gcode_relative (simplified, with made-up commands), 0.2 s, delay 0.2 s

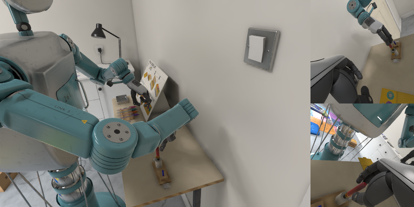R 429 -79 855, -6 4 -100, -73 68 7, 22, tips 15 28 124, 24 66 125, 7 65 125. L 388 141 922, 6 -4 -100, -82 56 -7, 11, tips 17 -28 106, 17 -66 108, 6 -44 74. Base. Camera 401 -644 1353, 6 88 -47, 99 -11 -8

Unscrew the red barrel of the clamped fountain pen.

T1 G91 G1 X-0.9 Y-1.2 Z-0.7 A-0.4 B-0.2 C-20.9 S20.0
T2 G91 G1 X0.0 Y0.0 Z0.0 A0.0 B0.0 C0.0 S11.6
